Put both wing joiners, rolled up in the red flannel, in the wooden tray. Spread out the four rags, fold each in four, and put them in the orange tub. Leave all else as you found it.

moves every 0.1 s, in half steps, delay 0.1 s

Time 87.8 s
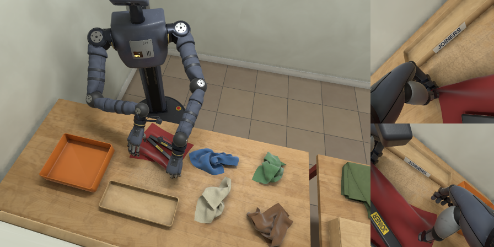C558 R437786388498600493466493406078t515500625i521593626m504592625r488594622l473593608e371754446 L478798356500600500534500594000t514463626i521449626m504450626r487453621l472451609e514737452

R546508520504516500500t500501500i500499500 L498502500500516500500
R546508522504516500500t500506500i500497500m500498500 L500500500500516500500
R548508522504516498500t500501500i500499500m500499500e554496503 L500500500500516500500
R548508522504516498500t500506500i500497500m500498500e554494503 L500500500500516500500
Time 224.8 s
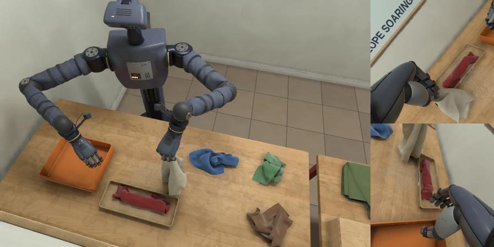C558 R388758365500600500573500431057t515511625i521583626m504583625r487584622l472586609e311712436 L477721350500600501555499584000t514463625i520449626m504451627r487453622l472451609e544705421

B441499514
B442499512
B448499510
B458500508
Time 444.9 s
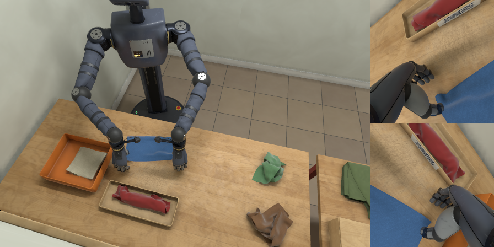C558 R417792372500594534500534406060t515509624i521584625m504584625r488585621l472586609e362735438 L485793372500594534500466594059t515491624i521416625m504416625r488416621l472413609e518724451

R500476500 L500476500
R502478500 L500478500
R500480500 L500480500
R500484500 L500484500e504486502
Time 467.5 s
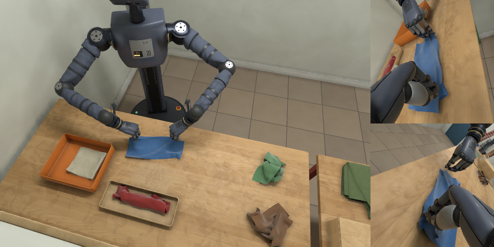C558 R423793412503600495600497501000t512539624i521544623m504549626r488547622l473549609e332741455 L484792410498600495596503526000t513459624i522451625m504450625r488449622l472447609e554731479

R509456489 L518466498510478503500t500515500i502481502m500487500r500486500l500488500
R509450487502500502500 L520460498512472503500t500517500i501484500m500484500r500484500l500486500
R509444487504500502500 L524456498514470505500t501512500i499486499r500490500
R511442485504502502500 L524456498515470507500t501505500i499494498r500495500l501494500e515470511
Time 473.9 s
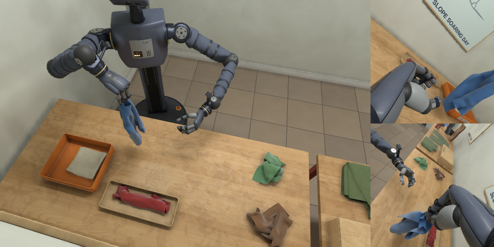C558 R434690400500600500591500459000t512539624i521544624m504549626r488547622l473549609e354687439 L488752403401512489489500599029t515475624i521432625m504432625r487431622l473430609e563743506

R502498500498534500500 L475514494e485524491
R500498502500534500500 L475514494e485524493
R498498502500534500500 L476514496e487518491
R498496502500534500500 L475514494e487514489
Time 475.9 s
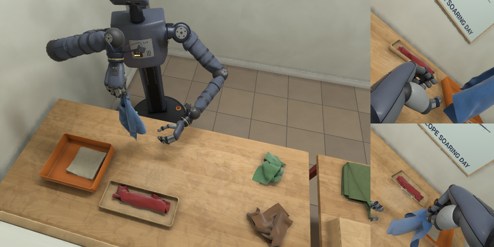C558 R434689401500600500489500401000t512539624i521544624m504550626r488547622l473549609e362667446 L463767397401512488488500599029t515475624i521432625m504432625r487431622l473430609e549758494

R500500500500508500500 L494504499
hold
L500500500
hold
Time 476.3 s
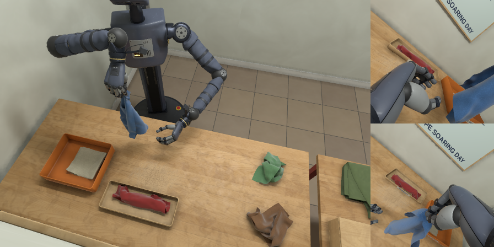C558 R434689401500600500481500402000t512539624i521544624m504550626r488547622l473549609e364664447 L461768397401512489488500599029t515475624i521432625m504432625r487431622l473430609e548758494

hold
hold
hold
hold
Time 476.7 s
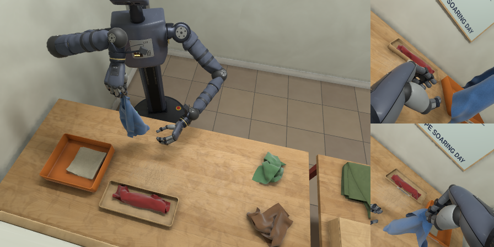C558 R434688401500600500481500402000t512539624i521544624m504550626r488547622l473549609e364664447 L461768397401512488488500599029t515475624i521432625m504432625r487431622l473430609e548758494

hold
hold
hold
hold
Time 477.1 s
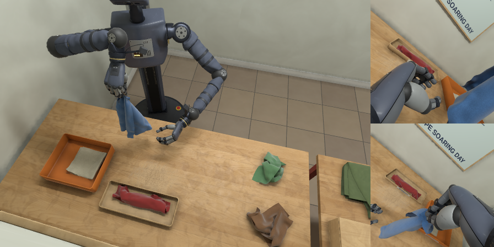C558 R434688401500600500481500402000t512539624i521544624m504550626r488547622l473549609e364664447 L461768397401512488488500599029t515475624i521432625m504432625r487431622l473430609e548758494

hold
hold
hold
hold
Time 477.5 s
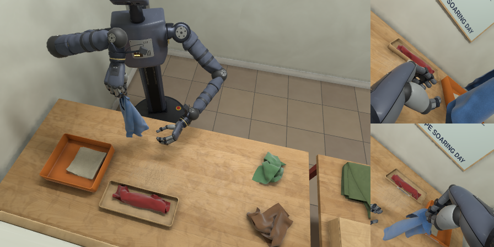C558 R434688401500600500481500402000t512539624i521544624m504550626r488547622l473549609e364664447 L461768397401512488488500599029t515475624i521432625m504432625r487431622l473430609e548758494

hold
hold
hold
hold
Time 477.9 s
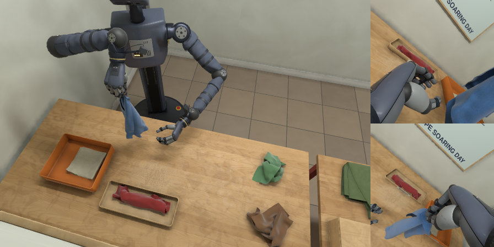C558 R434688401500600500481500402000t512539624i521544624m504550626r488547622l473549609e364664447 L461768397401512488488500599029t515475624i521432625m504432625r487431622l473430609e548758494

hold
hold
hold
hold
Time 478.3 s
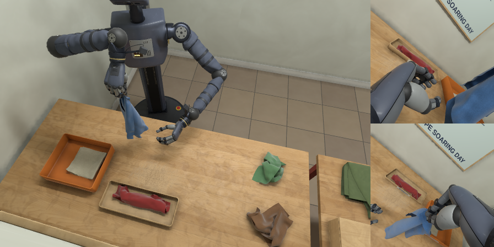C558 R434688401500600500481500402000t512539624i521544624m504550626r488547622l473549609e364664447 L461768397401512488488500599029t515475624i521432625m504432625r487431622l473430609e548758494

hold
hold
hold
hold
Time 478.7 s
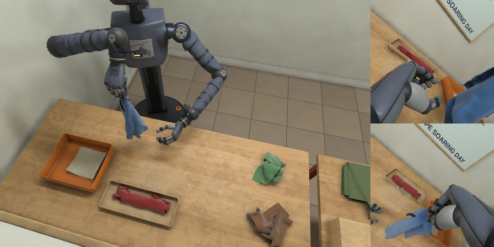C558 R434688401500600500481500402000t512539624i521544624m504550626r488547622l473549609e364664447 L461768397401512488488500599029t515475624i521432625m504432625r487431622l473430609e548758494

hold
hold
hold
hold
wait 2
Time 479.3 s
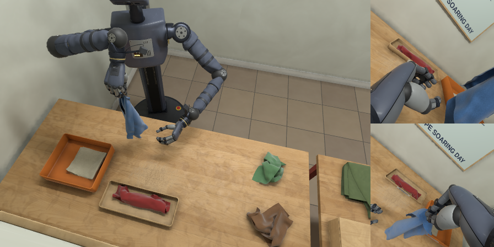C558 R434688401500600500481500402000t512539624i521544624m504550626r488547622l473549609e364664447 L461768397401512488488500599029t515475624i521432625m504432625r487431622l473430609e548758494

hold
hold
hold
hold
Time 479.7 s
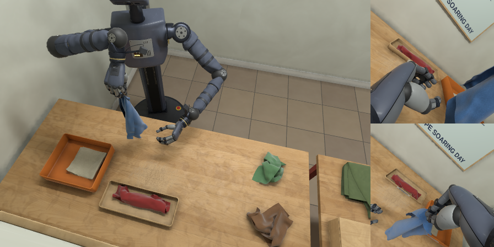C558 R434688401500600500481500402000t512539624i521544624m504550626r488547622l473549609e364664447 L461768397401512488488500599029t515475624i521432625m504432625r487431622l473430609e548758494

hold
hold
hold
hold
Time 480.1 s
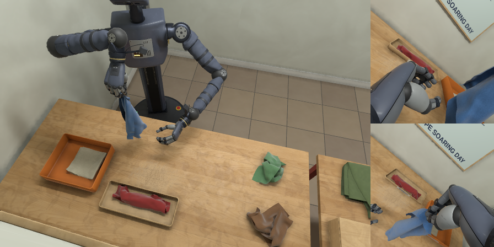C558 R434688401500600500481500402000t512539624i521544624m504550626r488547622l473549609e364664447 L461768397401512488488500599029t515475624i521432625m504432625r487431622l473430609e548758494

hold
hold
hold
hold
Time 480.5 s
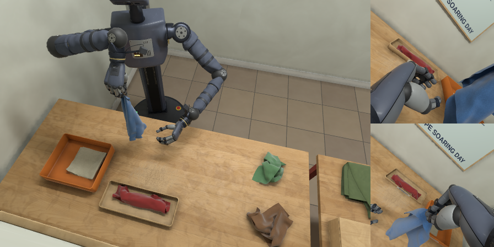C558 R434688401500600500481500402000t512539624i521544624m504550626r488547622l473549609e364664447 L461768397401512488488500599029t515475624i521432625m504432625r487431622l473430609e548758494

hold
hold
hold
hold
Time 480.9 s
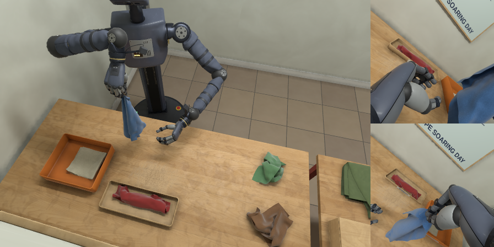C558 R434688401500600500481500402000t512539624i521544624m504550627r488547622l473549609e364664447 L461768397401512488488500599029t515475624i521432625m504432625r487431622l473430609e548758494

hold
hold
hold
hold
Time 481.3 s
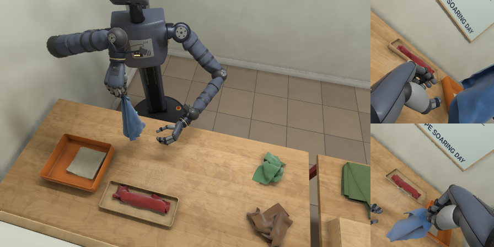C558 R434688401500600500481500402000t512539624i521544624m504550627r488547622l473549609e364664447 L461768397401512488488500599029t515475624i521432625m504432625r487431622l473430609e548758494

hold
hold
hold
hold
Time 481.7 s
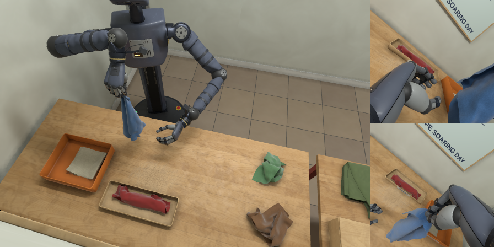C558 R434688401500600500481500402000t512539624i521544624m504550627r488547622l473549609e364664447 L461768397401512488488500599029t515475624i521432625m504432625r487431622l473430609e548758494

hold
hold
hold
hold
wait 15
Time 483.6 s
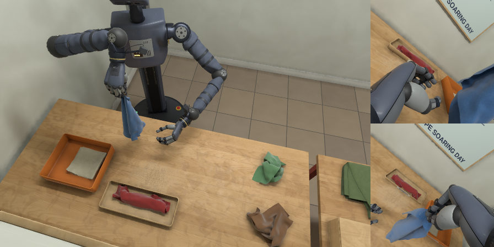C558 R434688401500600500481500402000t512540624i521544624m504551627r488547622l473549609e364664447 L461768397401512488488500599029t515475624i521432625m504432625r487431622l473430609e548758494

hold
hold
hold
hold
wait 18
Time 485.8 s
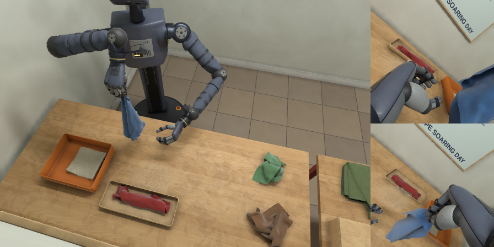C558 R434688401500600500481500402000t512540624i521544624m504551627r488547622l473549609e364664447 L461768397401512488488500599029t515475624i521432625m504432625r487431622l473430609e548758494

hold
hold
hold
hold
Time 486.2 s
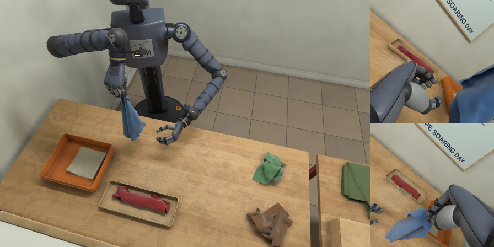C558 R434688401500600500481500402000t512540624i521544624m504551627r488547622l473549609e364664447 L461768397401512488488500599029t515475624i521432625m504432625r487431622l473430609e548758494

hold
hold
hold
hold
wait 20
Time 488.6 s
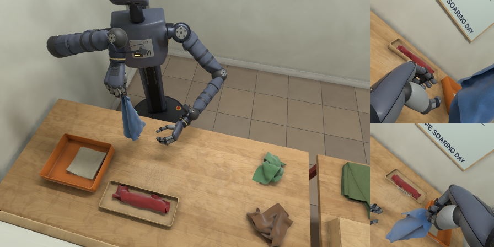C558 R434688401500600500481500402000t511540624i521544624m504551627r488547622l473549609e364664447 L461768397401512488488500599029t515475624i521432625m504432625r487431622l473430609e548758494

hold
L495494494500502500500t500498500i500502500m500502500r500502500l500502500
L489486487500506500500t500497500m500501500
L484480479500508500500t500498500m500501500
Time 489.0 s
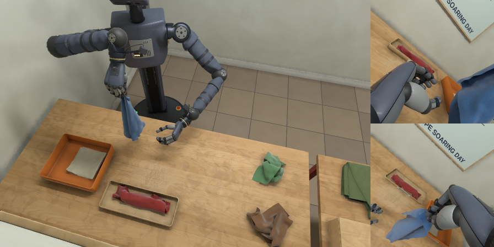C558 R434688401500600500481500402000t511540624i521544624m504551627r488547622l473549609e364664447 L461768396401512489489500599028t515475624i521432625m504432625r487432622l473430609e548758493

L482478476500510502500t500498500i500502500m500501500
L478476476500512502500t501493499i500505499m500503500
L476476476500510500500t500499500i500501500m500501500
L472476476500508500500t500502501i500498500m500499500
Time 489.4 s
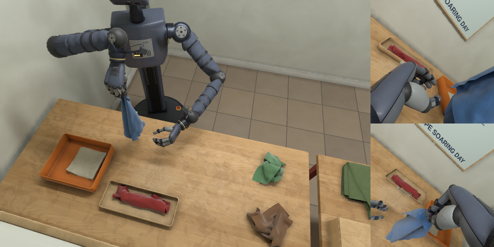C558 R434688401500600500481500402000t511540624i521544624m504551627r488547622l473549609e364664447 L457763392401511496496500600021t515471624i521435625m504434625r487433622l473431609e544757487

L466480481500508500500
L463486485m500499500
L461490489500502500500
L459492494e488486475
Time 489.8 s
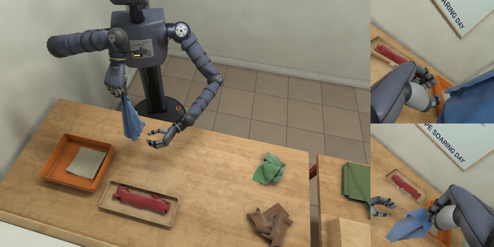C558 R434688401500600500481500402000t511540624i521544624m504551627r488547622l473549609e364664447 L450759387401511502502500600024t515473625i521433625m504433625r487433622l473431609e540755479

L458496498e490484477
L458498500e488488479
L458498500500498500500e486490481
L462498499e486490481
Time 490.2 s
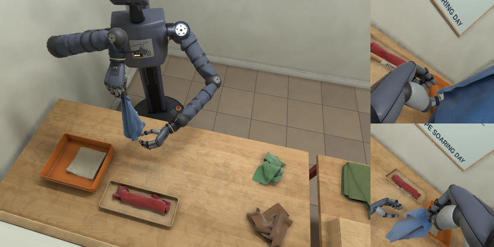C558 R434688401500600500481500402000t511540624i521544624m504551627r488547622l473549609e364664447 L441758387401511502502500600025t515473625i521433625m504433625r487433622l473431609e536752474

L466498501500498498500e488490483
L474500502
L482498500
L490500499
